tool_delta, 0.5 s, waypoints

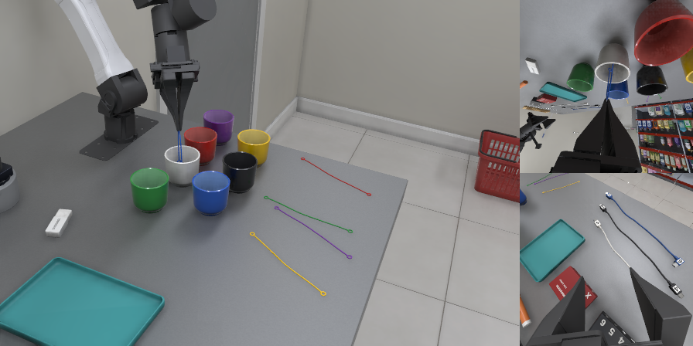R -248 450 296, 64 72 28, 47 -8 -88, 75. L -110 449 852, 19 78 -60, 97 -4 26, 1. Camera 569, 4 53 84, 100 -8 0

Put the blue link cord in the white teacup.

L530513541487516509499
